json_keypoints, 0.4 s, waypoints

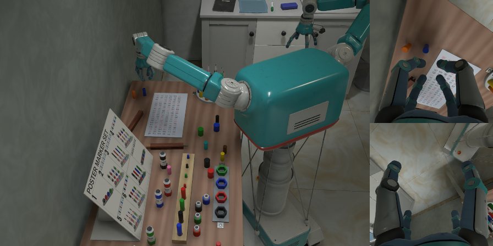R 342 -320 225, 0 0 -100, 31 95 0, 126, tips 0 -73 123, 72 0 123, 0 72 123, -72 0 123. L 583 447 126, 0 0 -100, 68 -74 0, 31, tips 0 22 123, 23 0 123, 0 -22 123, -22 0 123. Base. Camera -950 879 1259, 68 -28 -68, -41 -91 -4
{"right": {"points": [341.2, -319.6, 345.1, 319.1, -389.0, 224.9, 364.3, -250.0, 225.2], "thumb": [0.0, -72.6, 123.2], "index": [72.4, 0.0, 123.3], "middle": [0.0, 72.4, 123.3], "ring": [-72.4, 0.0, 123.3]}, "left": {"points": [583.7, 447.1, 246.2, 600.5, 428.2, 126.2, 566.0, 465.8, 126.3], "thumb": [0.0, 22.2, 122.7], "index": [22.7, 0.0, 123.4], "middle": [0.0, -22.3, 123.2], "ring": [-22.0, 0.0, 122.8]}, "base": [0.0, 0.0, 0.000]}

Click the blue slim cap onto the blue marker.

{"right": {"points": [341.1, -319.8, 345.1, 319.0, -389.1, 224.9, 364.2, -250.2, 225.2]}, "left": {"points": [595.9, 463.9, 219.2, 612.6, 444.8, 99.1, 577.9, 482.7, 99.3], "thumb": [0.0, 21.8, 122.7], "index": [22.5, 0.0, 123.4], "middle": [0.0, -22.9, 123.2], "ring": [-22.0, 0.0, 122.5]}, "base": [0.2, 0.0, 0.000]}
